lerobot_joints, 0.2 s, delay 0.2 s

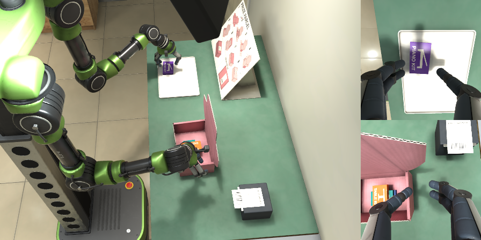R joints 2 -2 111 43 -88 81, 533 -152 137, 44 3 -90, 8 -100 0, 33, tips 0 -26 146, 12 25 146, -12 25 147. L joints 43 -2 102 26 -68 127, 426 496 65, 1 13 -99, 100 -9 0, 64, tips 0 41 145, 12 -40 147, -12 -40 147. Torso joints 698. Base. Camera 448 -878 1434, 1 59 -80, 100 -6 -3
{"right_j1.pos": 1.7, "right_j2.pos": -2.3, "right_j3.pos": 111.0, "right_j4.pos": 42.6, "right_j5.pos": -88.2, "right_j6.pos": 80.6, "right_grip.pos": 27, "right_thumb_x.pos": 0.0, "right_thumb_y.pos": -25.8, "right_thumb_z.pos": 145.5, "right_index_x.pos": 11.5, "right_index_y.pos": 24.6, "right_index_z.pos": 146.3, "right_middle_x.pos": -11.5, "right_middle_y.pos": 24.9, "right_middle_z.pos": 146.8, "left_j1.pos": 42.8, "left_j2.pos": -1.9, "left_j3.pos": 102.0, "left_j4.pos": 26.1, "left_j5.pos": -68.3, "left_j6.pos": 126.6, "left_grip.pos": 51, "left_thumb_x.pos": 0.0, "left_thumb_y.pos": 41.1, "left_thumb_z.pos": 145.0, "left_index_x.pos": 11.5, "left_index_y.pos": -39.8, "left_index_z.pos": 146.6, "left_middle_x.pos": -11.5, "left_middle_y.pos": -40.2, "left_middle_z.pos": 147.1, "t1.pos": 698.3, "forward.pos": 0.0, "left.pos": 0.0, "turn_left.pos": 0.0}

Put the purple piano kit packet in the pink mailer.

{"right_j1.pos": 1.7, "right_j2.pos": -2.3, "right_j3.pos": 111.0, "right_j4.pos": 42.6, "right_j5.pos": -88.2, "right_j6.pos": 80.6, "right_grip.pos": 27, "right_thumb_x.pos": 0.0, "right_thumb_y.pos": -26.4, "right_thumb_z.pos": 144.8, "right_index_x.pos": 11.5, "right_index_y.pos": 24.9, "right_index_z.pos": 146.8, "right_middle_x.pos": -11.5, "right_middle_y.pos": 24.8, "right_middle_z.pos": 147.2, "left_j1.pos": 43.1, "left_j2.pos": -1.5, "left_j3.pos": 100.9, "left_j4.pos": 25.5, "left_j5.pos": -67.3, "left_j6.pos": 126.9, "left_grip.pos": 51, "left_thumb_x.pos": 0.0, "left_thumb_y.pos": 40.9, "left_thumb_z.pos": 145.0, "left_index_x.pos": 11.5, "left_index_y.pos": -40.3, "left_index_z.pos": 146.6, "left_middle_x.pos": -11.5, "left_middle_y.pos": -40.4, "left_middle_z.pos": 147.0, "t1.pos": 698.3, "forward.pos": 0.0, "left.pos": 0.1, "turn_left.pos": 0.0}
